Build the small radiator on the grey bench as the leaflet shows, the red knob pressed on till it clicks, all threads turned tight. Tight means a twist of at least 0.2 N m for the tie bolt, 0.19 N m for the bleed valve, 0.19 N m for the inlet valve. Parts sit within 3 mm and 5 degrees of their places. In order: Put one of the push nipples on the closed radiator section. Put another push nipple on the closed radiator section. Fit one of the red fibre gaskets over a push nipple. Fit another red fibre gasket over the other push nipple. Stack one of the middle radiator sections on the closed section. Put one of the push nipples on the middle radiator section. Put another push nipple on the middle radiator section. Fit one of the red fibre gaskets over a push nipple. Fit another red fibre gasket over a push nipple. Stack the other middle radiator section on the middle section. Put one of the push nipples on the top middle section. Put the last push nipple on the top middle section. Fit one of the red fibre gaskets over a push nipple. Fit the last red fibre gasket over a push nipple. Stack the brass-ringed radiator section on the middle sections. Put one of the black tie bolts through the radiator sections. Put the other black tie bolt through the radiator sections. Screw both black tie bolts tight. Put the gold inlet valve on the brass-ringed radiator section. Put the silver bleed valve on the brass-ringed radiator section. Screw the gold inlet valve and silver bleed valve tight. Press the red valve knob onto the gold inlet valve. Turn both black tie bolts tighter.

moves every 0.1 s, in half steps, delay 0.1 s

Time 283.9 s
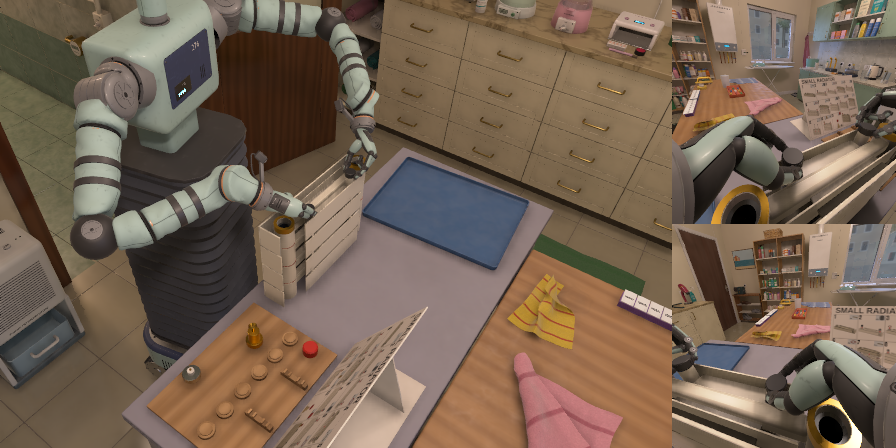C544 R492721486548567556576500435011t513522604i512555605m506537554e390700438 L518721522448567447429500570011t513477604i513444605m505464554e500675629

R497496503500518500500 L498496499498518499500t503473489m500499499
L496496501500506500500
hold
hold
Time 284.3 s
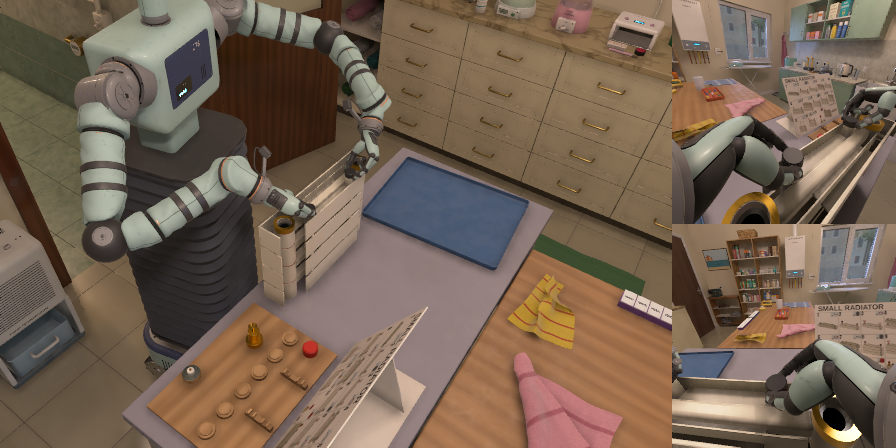C544 R492721486556567549565500424011t513522604i512555605m506537553e391706442 L518721522441567456440500580011t513477604i513444605m505463553e500681626

hold
hold
Rt503525491i504475490m500500499 Lt503475491i504526489
Rt501511497i502488497 Lt501488497i501512497
Rt500499500i499500500m500500501 Lt500501500i500499500
